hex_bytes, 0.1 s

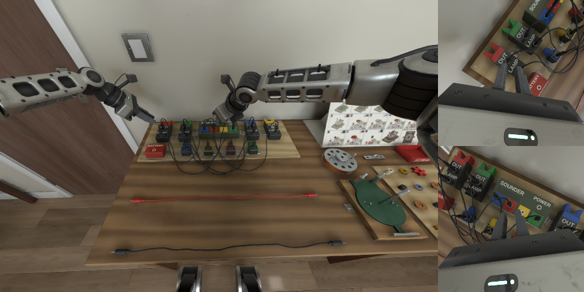R 6 344 457, -34 82 45, 75 -5 66, 18. L -272 353 477, 50 82 26, 43 2 -90, 18. Base. Head 0 47. Camera 466, 0 73 68, 100 0 0

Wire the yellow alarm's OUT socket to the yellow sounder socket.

7A181A7037F96E472CD4F80E8767508086D1865D4F800800800800800
